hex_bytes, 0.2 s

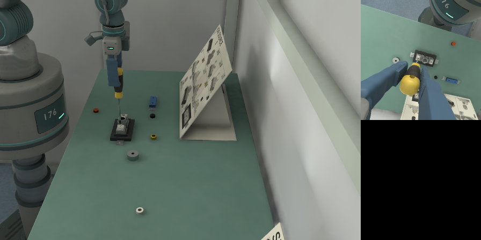R -185 566 1138, 0 100 0, 4 0 100, 31. Camera 1601, 1 53 85, 100 -3 0

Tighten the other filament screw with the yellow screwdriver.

8117F482A800800800FFF
